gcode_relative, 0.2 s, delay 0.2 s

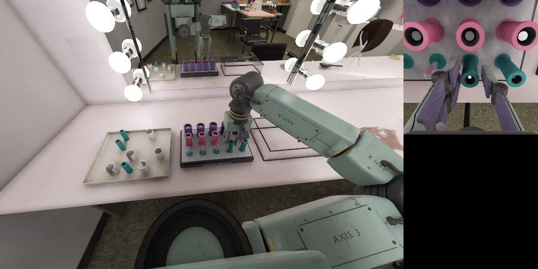R 559 -163 96, 0 0 -100, 0 -100 0, 30. Base. Head -6 49. Camera 234 -8 534, 66 -7 -75, -10 -100 0

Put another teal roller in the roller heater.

G91 G1 X0.0 Y0.0 Z16.4
